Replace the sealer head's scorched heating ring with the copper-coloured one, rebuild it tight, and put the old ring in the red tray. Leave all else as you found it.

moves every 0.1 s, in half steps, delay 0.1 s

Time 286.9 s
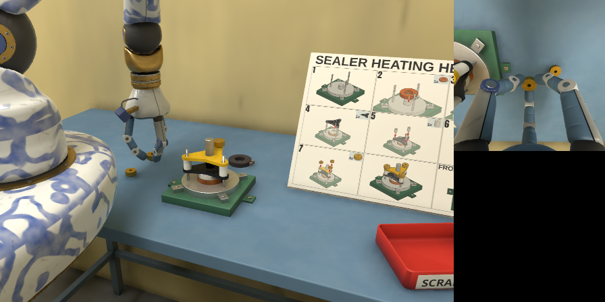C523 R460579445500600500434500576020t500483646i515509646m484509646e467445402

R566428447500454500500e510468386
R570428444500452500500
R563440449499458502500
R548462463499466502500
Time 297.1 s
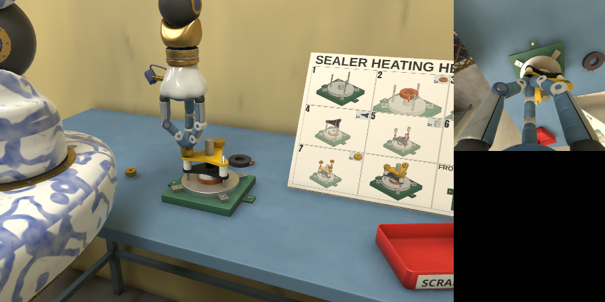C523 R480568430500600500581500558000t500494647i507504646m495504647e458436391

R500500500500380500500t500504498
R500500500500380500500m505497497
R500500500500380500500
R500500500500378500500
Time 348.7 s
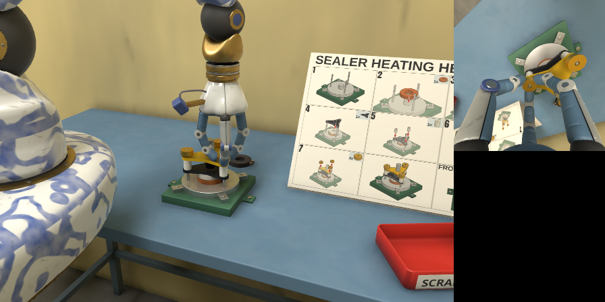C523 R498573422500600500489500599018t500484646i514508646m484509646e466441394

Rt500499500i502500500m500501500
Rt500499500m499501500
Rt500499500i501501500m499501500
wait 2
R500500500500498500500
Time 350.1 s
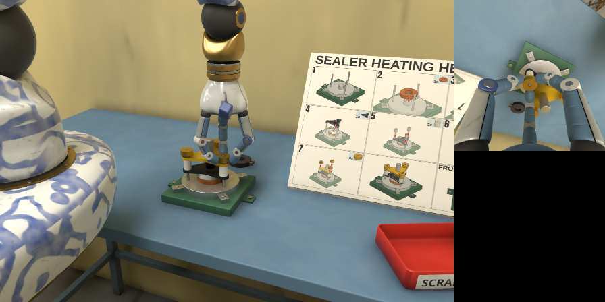C523 R498572422500600500409501541025t500481646i518510646m482511647e470442388

Ri497498501m500500499
Rt500502499i497498499m504498498
Rt500509496i489493494m513493493
R500500500500502500500t500513493i484491490m518490490
R500500500500514500500t500512494i485491491
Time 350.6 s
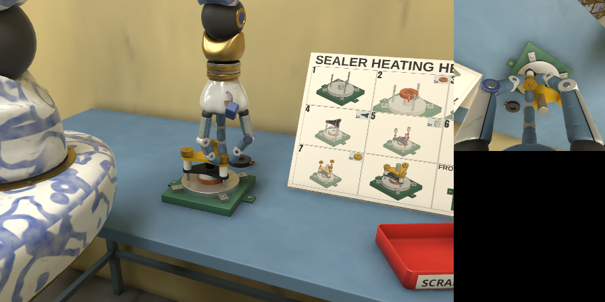C523 R498572422500600500407501537020t500483646i516509646m484509646e470442387

R500500500500532500500m516492491
R498500499500540500500m516491492
R499498497500542500500m514490492
R499498497500542500500t500513494i481493490m515488491
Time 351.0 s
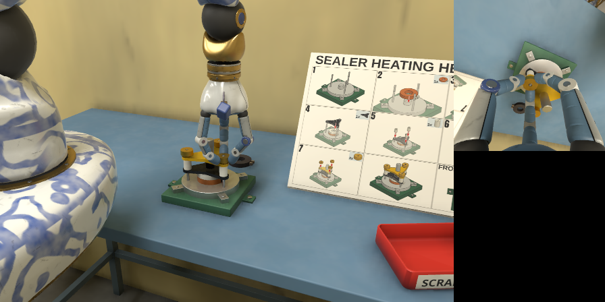C523 R499573422500600500417500556019t500483646i518507646m487510646e469441389

R499500497500542500500t500515492i478493488m516486489
R498500499500542500500t500517491i476493486m518483487
R500498500500542500500t500515492i478496489m515483489
R500498500500542500500t500516492i476497488m517480487
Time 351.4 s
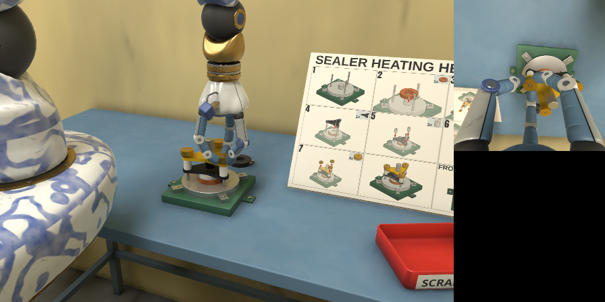C523 R498573422500600500439500579018t500484645i517504645m488513646e468441391

R500498500500542500500m516478487
R500498500500542500500i475500488m515477487
R499498502500542500500i475502488m513475487
R499498502500544500500
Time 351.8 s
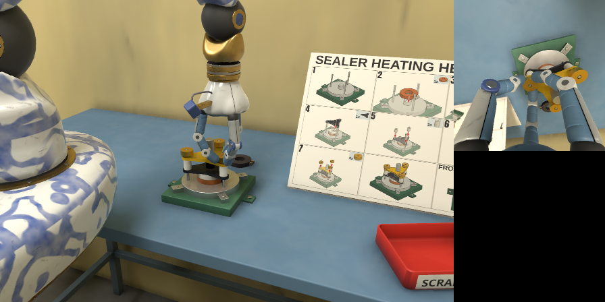C523 R498573422500600500465500594018t500484645i517502645m489514645e466441393

R502498501500542500500i474504488m512474486
R502498501500528500500t501516491m512473486
Rt501516491i473506488m512472486
R502498501500504500500t501516491m511471486
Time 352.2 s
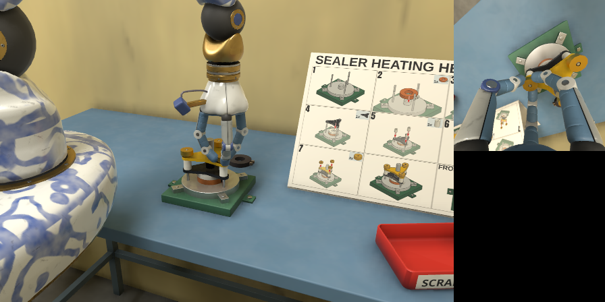C523 R498573422500600500488500599018t500484645i517502645m489514645e466441394

hold
Rt501514493i477501490m514478488
Rt500506497i492499497m507492496
Rt500499500i501500500m501501500
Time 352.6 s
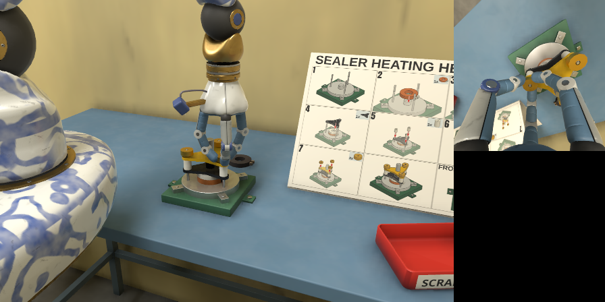C523 R498573422500600500489500599019t500484646i518502645m489514646e466441394

Rt500499500i501501500m499501500
Rt500499500i500502500m498500500
Rt500499500i500502500m497500500
hold
Ri499502499
R500500500500498500500
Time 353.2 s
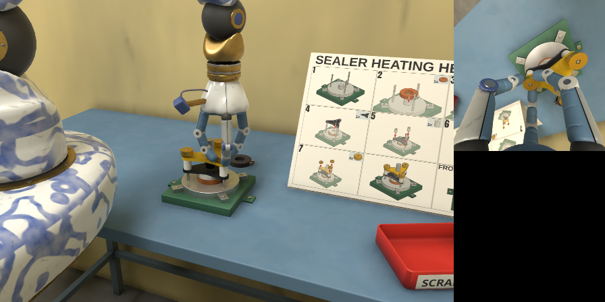C523 R498572422500600500489500599024t500481646i521503645m486515646e465441394

R500500500500470500500
R499500502500436500500
R500500500500408500500i499501500
R500500500500394500500i499500500
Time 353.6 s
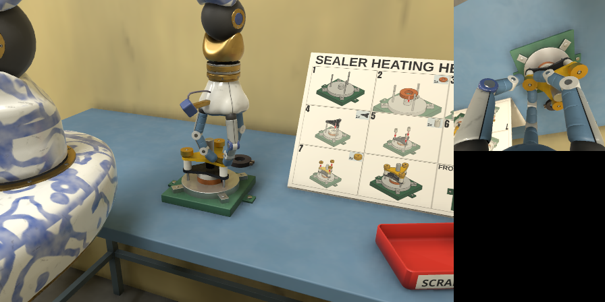C523 R498573422500600500450500587024t500481646i520505645m485515646e467441391

R500498500500396500500t500500499i500499500
R500498500500406500500t500499501i500507502m498495501
R500500500500440500500m501493501
R500500500500476500500t500498501
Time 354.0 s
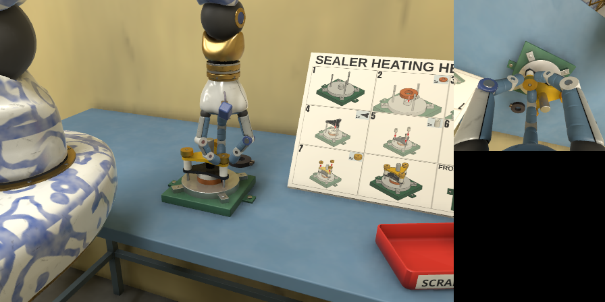C523 R498572422501600500408501539025t500480647i520510646m484512647e470442387

R500500500t500501500i500501500m500498499
Rt500507497i492495496m507494495
Rt500514494i484490492m516490490
Rt500516492i480489489m520487487
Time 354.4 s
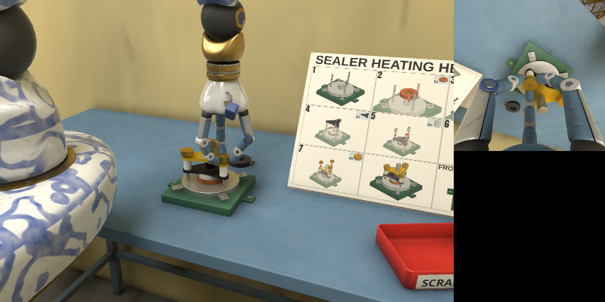C523 R498573422501600500407501537020t500483646i517509645m485510646e470442387

Rt500511495i486493493m515490491
R500498500500502500500t500510495i487494494m515490491
R500498500500514500500
R500498500500530500500
R500498500500540500500
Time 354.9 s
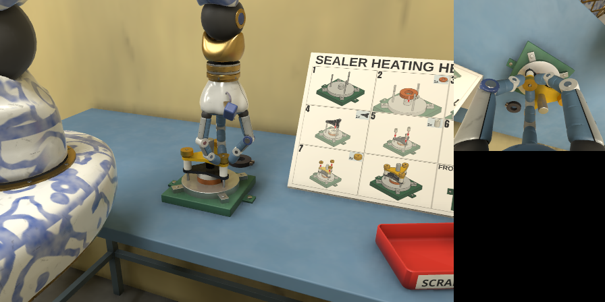C523 R498573422501600500409501541019t500483645i517509645m485510646e470442387

R501498498500542500500t500511495i484495493m515488491
R501498498500542500500t500513494i481495491m516485489
R501498498500542500500t500514493i478494489m517483487
R500498500500542500500t500515492i477494488m517480486
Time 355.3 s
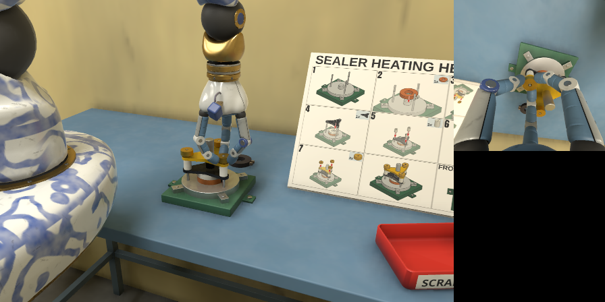C523 R498573422500600500427500569019t500484645i518507645m488513645e469441390

R498498499500542500500m515479487
R498498499500542500500i477496488m514478487
R499498497500544500500i476497488m512477487
R499498497500544500500i475498488m511476487
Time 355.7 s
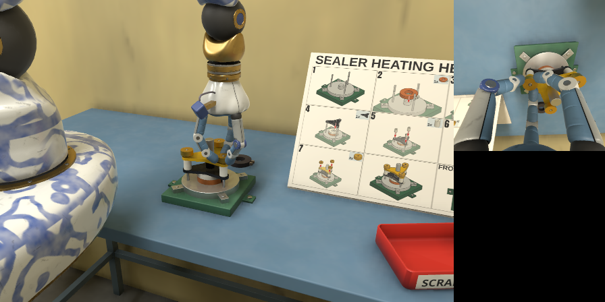C523 R499573422500600500451500587019t500483645i518506645m491514645e467441392

R498498499500544500500i475499488m511474487
R498498499500544500500
R503498499500542500500i478501490m511471487
R504498500500528500500i479503491m511470486
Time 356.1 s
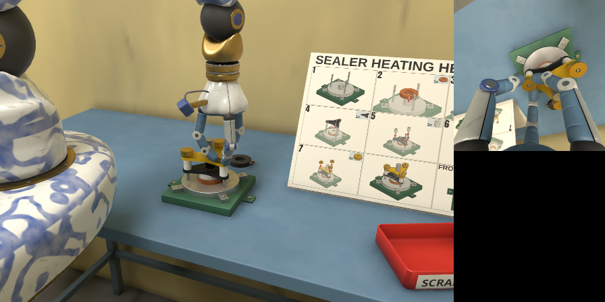C523 R498573422500600500480500598018t500483645i516504644m490515645e466441394

R503498499500512500500
Ri476504490m514475485
hold
Ri476506490
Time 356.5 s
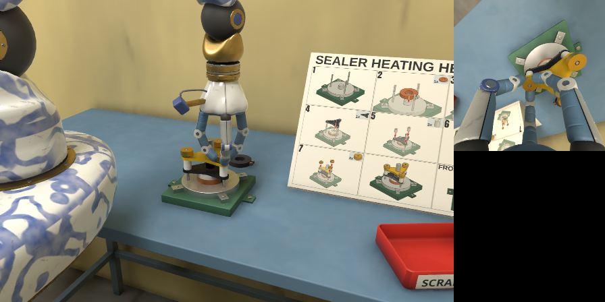C523 R498573422500600500488500599018t500484645i516504645m485510646e466441394

Rt500511494i482501492m515483489
Rt500504498i494500498m505494497
Rt500499500i501500500m500501500
Rt500499500i501501500m499500500
Rt500498500m498500500
hold
Ri499502500
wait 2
R502496501
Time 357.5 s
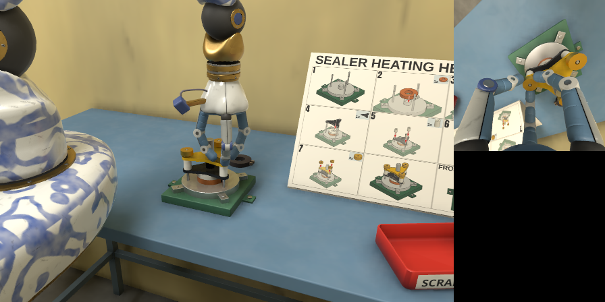C523 R498572422500600500489500599024t500481645i519505645m483512647e465441394

R502478501i498501499
R499458502
R498444505500490500500
R498444514500474500500t500499501i500502501m498500500
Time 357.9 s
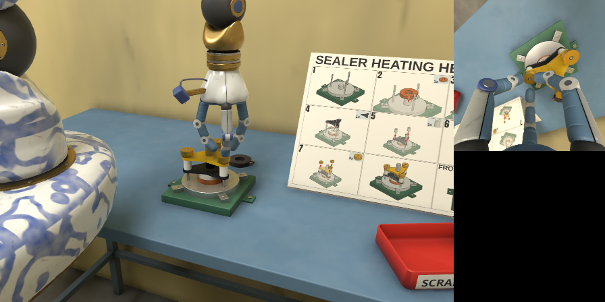C523 R498565423501600500486500599023t500481645i518506644m483512647e460437391

R498462532500448500500t500498501i501503502
R495484548500426500500i501503502
R496496557499412502500i501503501
R494500557500410500500t500499500
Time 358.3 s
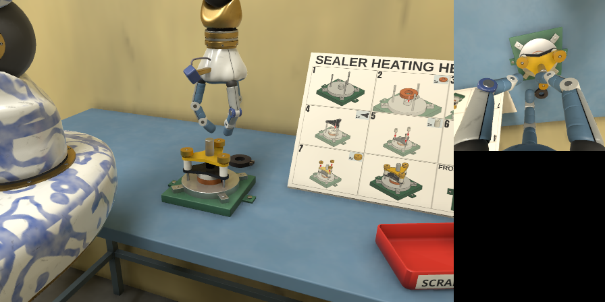C523 R497559432500600500440500580026t500479646i519509646m481512647e460437391

R494502552500416500500
R494506546500428500500
R497518530502454501500
R498526514502476501500
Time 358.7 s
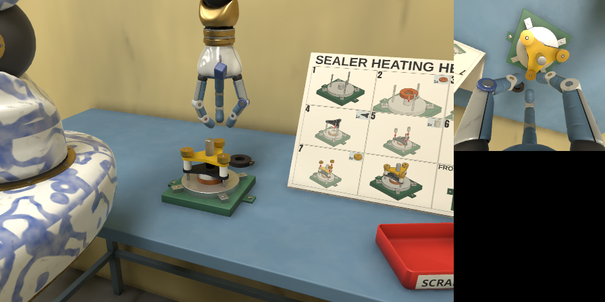C523 R496561441500600500409501541028t500478646i519511646m481512647e465440394

R498518504
R499506502
hold
hold
hold
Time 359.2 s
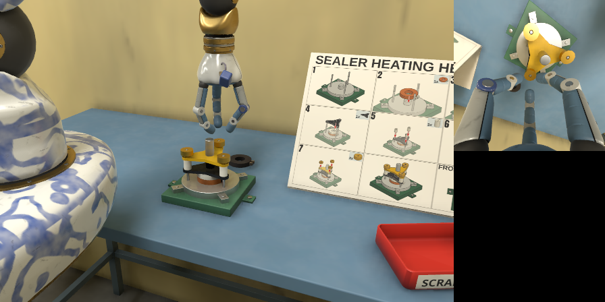C523 R496564442500600500407500537028t500478646i519511646m481512647e466441395

R497516501
R497534501500498500500
R497540501
R499534502
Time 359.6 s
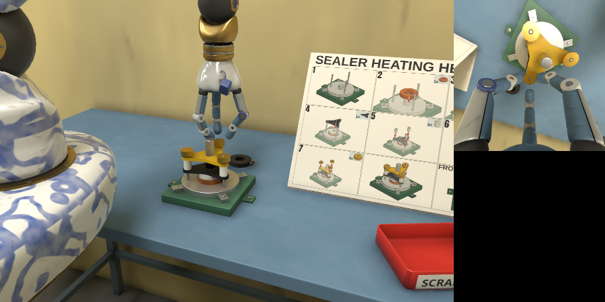C523 R496570442500600500407500536028t500478646i519511646m481512647e469444397

R500520500
R500508500
hold
Rt500502500i498499500m502498500
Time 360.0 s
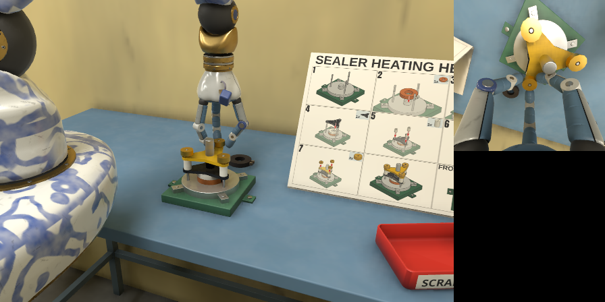C523 R495572442500600500407500537028t500478646i519511646m481512647e470445399

Rt500504500i496498500m504497500
Rt500504500m504497500
Rt500504500i500501500m504497500
Rt500502499i496498498m504498498
Rt500509495i487493493m512493493
Rt500513494i482490491m517490490
Rm516491491
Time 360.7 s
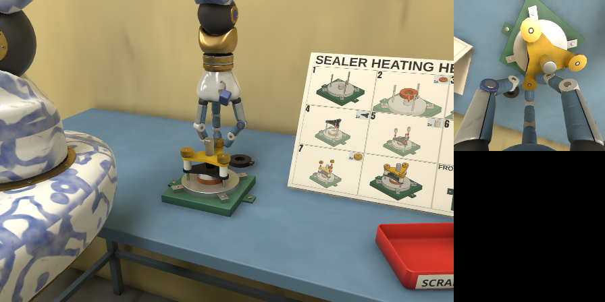C523 R495572442500600500407500537020t500482646i516509646m485509646e470445399

R500498500500504500500i484491492
R500498500500518500500m515491491
R500498500500532500500
R500498500500540500500
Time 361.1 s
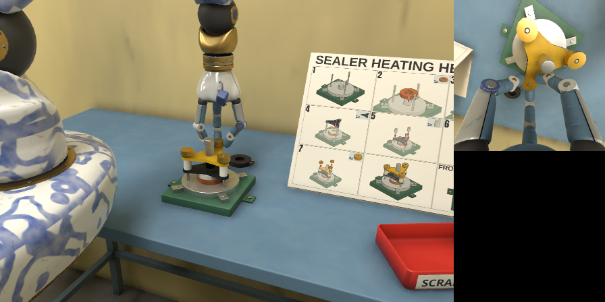C523 R495572442500600500410500544019t500482646i516509646m486510646e470445399

R500498500500542500500
R500498500500542500500t500512494i482492491m514488491
R499498497500542500500t500514493i479492489m515486490
R499498497500542500500t500516491i477491487m516484488
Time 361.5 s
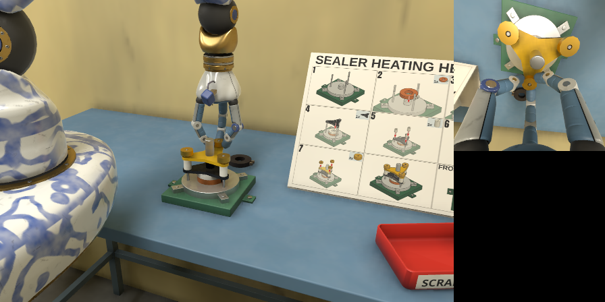C523 R496572442500600500431500572019t500483646i517507646m488511646e468445401

R498498499500542500500t500517491i476490486m517483487
R498498499500542500500i476491486
R498498499500542500500
R498498499500542500500
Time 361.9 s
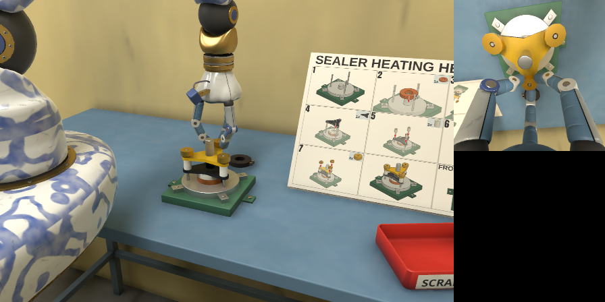C523 R496572442500600500456500590019t500483646i517507646m488511646e466444403

R498498499500542500500m516482487
R498498499500542500500
R498498499500540500500
R498498499500526500500
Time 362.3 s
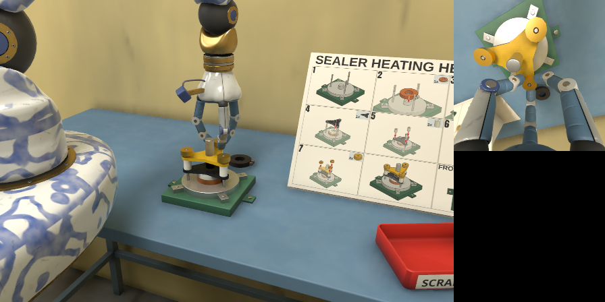C523 R496572442500600500485500599019t500483646i517507646m487511646e464444405

Ri476493487m516480487
hold
hold
Rt500509496i487496494m509491494
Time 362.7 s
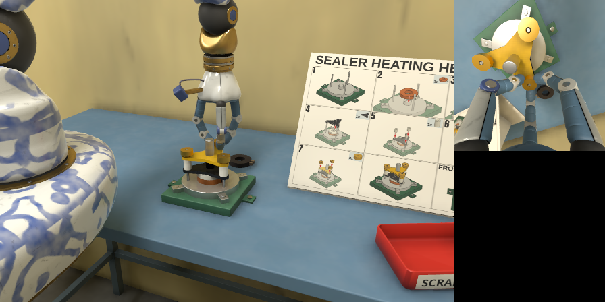C523 R496572442500600500489500599019t500483646i516508646m487510646e464444405

Rt500501500i500499500m501500500
Rt500499500i501500500m499501500
Rt500498500i501501500m499500500
Ri501501499m499500499
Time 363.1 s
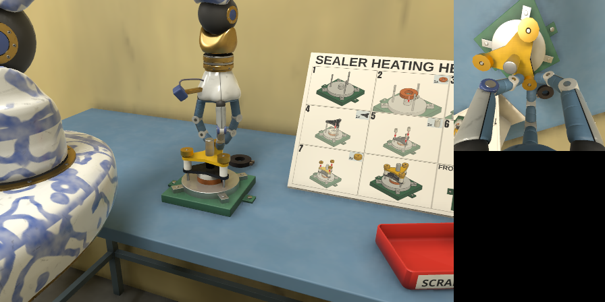C523 R495572442500600500489500599023t500481647i518508646m486512647e464444405

hold
Ri501500500
hold
R500500500500480500500m500499500
R500500500500446500500
R500498500500416500500i499500500
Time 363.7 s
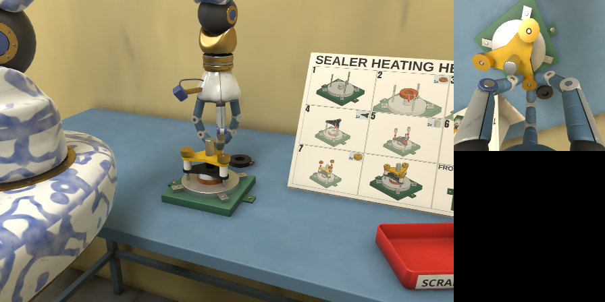C523 R495572442500600500478500598025t500480646i519509646m485512646e465444404

R502498501500396500500
R500500500500392500500
R500500500500402500500t500500499
R500500500500430500500t500504500i496500500m502496500
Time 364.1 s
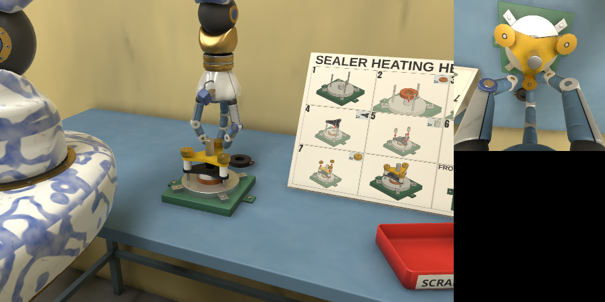C523 R495572442500600500418500557024t500480646i519509646m484512646e469445400

R500500500500466500500
Rt500501501i500501501
Rt500504497i493495496m507495496
Rt500511494i484490491m515491491
